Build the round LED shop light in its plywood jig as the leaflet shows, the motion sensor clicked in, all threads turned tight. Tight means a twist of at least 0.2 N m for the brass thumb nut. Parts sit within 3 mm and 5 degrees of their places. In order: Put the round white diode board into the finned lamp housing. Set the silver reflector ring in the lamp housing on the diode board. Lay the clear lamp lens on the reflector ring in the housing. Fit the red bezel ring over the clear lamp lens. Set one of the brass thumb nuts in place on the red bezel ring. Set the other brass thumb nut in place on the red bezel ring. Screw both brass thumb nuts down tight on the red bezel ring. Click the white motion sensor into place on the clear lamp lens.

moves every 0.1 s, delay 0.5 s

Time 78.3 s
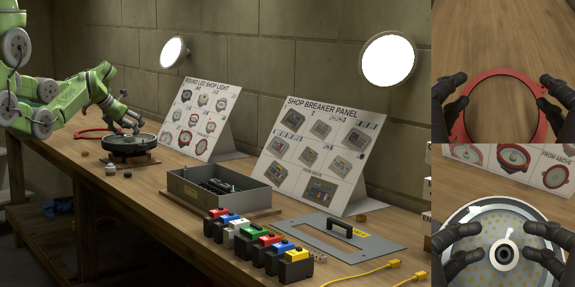C513 R429608779552575540574483435048t518468631i518532630m482532630r482468630e367582685 L375606897472570566592500539096t518556646i518444647m482443647r482557647e345573795

hold
Rr500498502 Lt500503500i500497500m500498500r500502500
Lt500515498i500485498m500486498r500514498
Rr500499502 Lt500530491i500469492m500469492r500530492
Lt500535484i500461484m500461484r500539484
Lt500529483i500468483m500468483r500532483
Li500482488m500482488
hold
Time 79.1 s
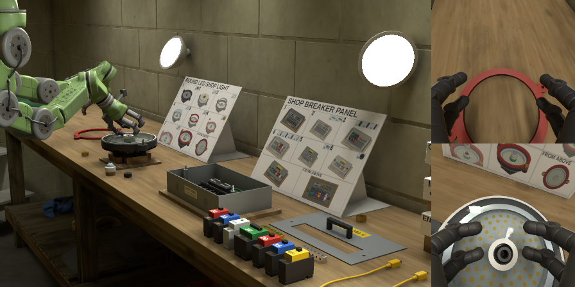C513 R429608779552575540574483435048t518468631i518532630m482532630r482467630e367582685 L375606897472570566592500539097t518556646i518444647m482443647r482557647e345573795

Rr500499501 Lr500503498
hold
R500501498 L500503499t500494505i500507504m500507504r500493504
R500499498 L499510499t500488510i500512508m500513508r500487509
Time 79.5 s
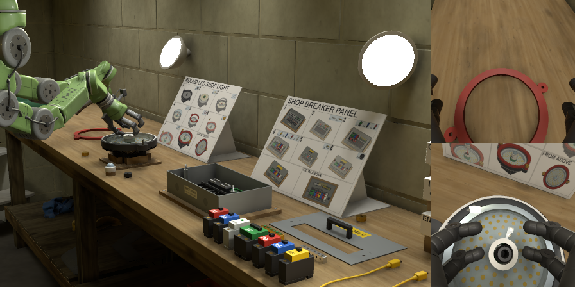C513 R429608779552575540574484435048t518468631i518532630m482532630r482467631e367582685 L375606897472570566592500539126t518590636i518410637m482410637r482590637e345572795

R500494498 L499520499t500488510i500513508m500513508r500487508
R500488499 L498529499t500488509i500511507m500512508r500489507
R501480497500500500500r500501499 L499529499t500489508i500511507m500512508r500491506
R503472494500501500500 L499522499t500489507i500511507m500512507r500488507
R509468485501504500500 L499511499t500490506i500511506m500511506r500488507
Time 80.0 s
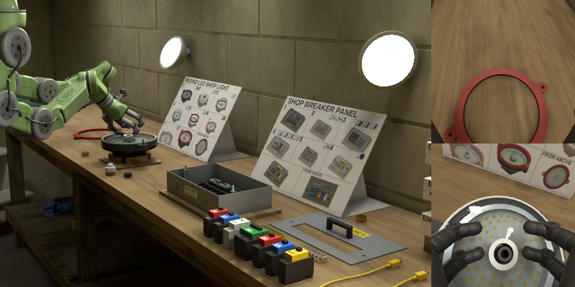C513 R429608779552575540574484435048t518468631i518532630m482532630r482467631e367582685 L375607897472570566592500539126t518599628i518401631m482400630r482601630e345573795

R518467473502507501500 L499504498t500495502i500501500m500501500r500497501
R526469461502510501500 Lt500492502i500516505m500516505r500484505
R531471453502512501500 Lt500503498i500500501m500499500r500500501
R534473449503514501500e507497489 Lt500501501i500503502m500502502r500498502
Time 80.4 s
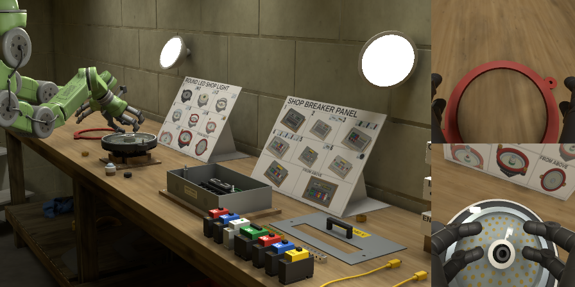C513 R430604779552575540574483435048t518468631i518532630m482532630r482466632e368580686 L374618897472570566592501539126t518584641i518416640m482415640r482586639e344576795

R535473448503514500500e510502494 Lt500500501m500498500r500501500e501500501
R535473448502514500500e511499495 Lt500490504i500518505m500519505r500481505
R535473448502514500500e515498498 Lt500472506i500544505m500545505r500455505e501496501
R535473448503514500500e516495499 Lt500496501i500505501m500506501r500494501
